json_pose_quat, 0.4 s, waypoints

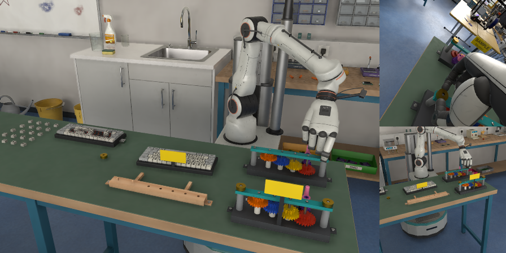R 478 357 943, 0 1 -100, 100 -7 0, 11, tips 25 44 154, 25 87 156, 9 64 89, -14 61 79, -31 59 72. Base. Camera 1560 249 1513, -86 -30 -41, -32 95 0
{"arm": {"position": [0.478, 0.357, 0.943], "rotation": [0.004, -0.732, -0.681, -0.005], "gripper": 0.011, "thumb": [0.025, 0.044, 0.154], "index": [0.025, 0.087, 0.156], "middle": [0.009, 0.064, 0.089], "ring": [-0.014, 0.061, 0.079], "little": [-0.031, 0.059, 0.072]}, "base": [0.000, 0.000, 0.000]}

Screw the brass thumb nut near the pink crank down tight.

{"arm": {"position": [0.475, 0.356, 0.943], "rotation": [0.001, -0.933, -0.361, 0.002], "gripper": 0.000, "thumb": [0.025, 0.052, 0.151], "index": [0.026, 0.078, 0.152], "ring": [-0.015, 0.061, 0.079], "little": [-0.030, 0.059, 0.073]}}
